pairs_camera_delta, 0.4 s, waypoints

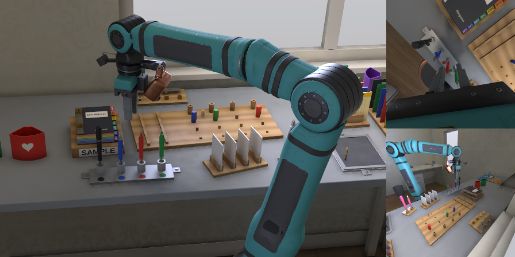R -167 -44 1722, -3 86 51, 25 -49 84, 28. Camera 1047, 3 -85 -52

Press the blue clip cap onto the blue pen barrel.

position x=+103 y=-49 z=+138 rotation rx=+0.9 ry=-13.3 rz=-7.6
